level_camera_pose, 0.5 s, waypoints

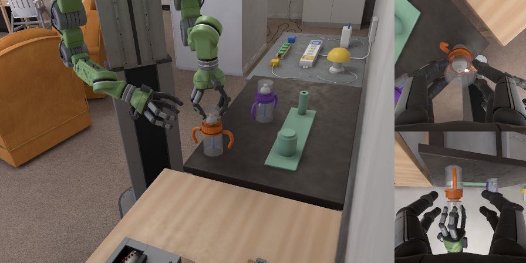R -116 563 1017, 88 45 -15, 17 0 99, 82, tips 19 -49 146, 18 49 146, -18 48 147, -18 -49 146. L 8 535 970, 0 100 0, -97 0 -26, 40, tips 19 28 146, 18 -28 146, -18 -28 146, -18 28 146. Base. Camera 1516, -4 53 85, 100 7 0
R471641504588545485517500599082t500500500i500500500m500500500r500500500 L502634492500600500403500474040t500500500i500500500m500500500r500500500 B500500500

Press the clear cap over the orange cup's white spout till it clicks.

R471641504588545485517500599083t500499500 L502635493500600500403500474025t499489497i501517495m501516496r501483495
